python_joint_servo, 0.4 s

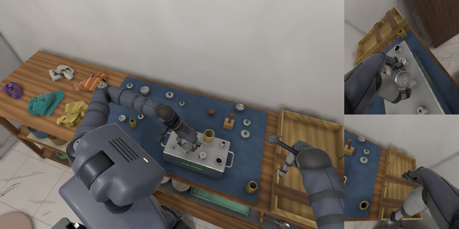R joints -14 127 26 113 101 -53 44, 509 -309 360, 0 0 -100, 100 0 0, 96, tips 15 -12 123, 21 106 124, 4 106 125, -13 107 122, -28 104 102. L joints 76 46 -80 126 75 -60 12, 412 46 168, 1 0 -100, -36 93 0, 41, tips 16 -18 124, 24 -74 126, 6 -74 125, -10 -43 56, -22 -42 51. Torso joints 707. Base. Camera 33 -200 1029, 44 39 -81, 65 -76 -1
right.servo_j([-0.252, 2.220, 0.449, 1.973, 1.767, -0.931, 0.761])
right.gripper.move(0.096)
right.move_thumb(0.015, -0.012, 0.123)
right.move_index(0.021, 0.106, 0.124)
right.move_middle(0.004, 0.106, 0.125)
right.move_ring(-0.013, 0.107, 0.122)
right.move_little(-0.028, 0.104, 0.102)
left.servo_j([1.334, 0.799, -1.391, 2.200, 1.311, -1.039, 0.206])
left.gripper.move(0.041)
left.move_thumb(0.016, -0.018, 0.124)
left.move_index(0.024, -0.074, 0.126)
left.move_middle(0.006, -0.074, 0.125)
left.move_ring(-0.010, -0.043, 0.056)
left.move_little(-0.022, -0.042, 0.051)
torso.move(0.707)
base.move(0.000, 0.000, 0.000)

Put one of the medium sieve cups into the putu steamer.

left.servo_j([1.310, 0.800, -1.403, 2.194, 1.283, -1.023, 0.200])
left.gripper.move(0.026)
left.move_thumb(0.017, -0.033, 0.121)
left.move_index(0.023, -0.066, 0.124)
left.move_middle(0.006, -0.067, 0.123)
left.move_little(-0.021, -0.041, 0.051)
